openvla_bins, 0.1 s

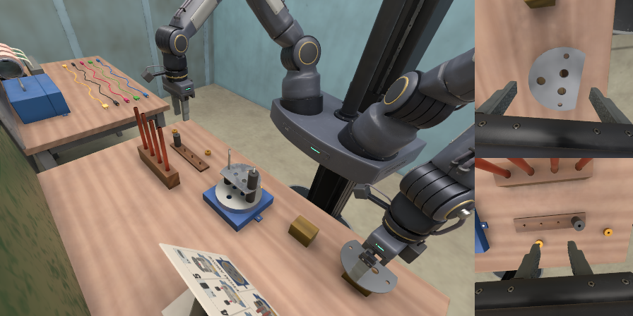R -188 -148 748, -5 77 64, -69 -49 54, 41. L 293 222 484, -5 77 64, 84 -31 44, 110. Base. Camera 552, 5 -77 -64

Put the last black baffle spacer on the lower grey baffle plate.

119 132 143 128 128 128 95 128 128 128 128 128 128 255 128 128 128
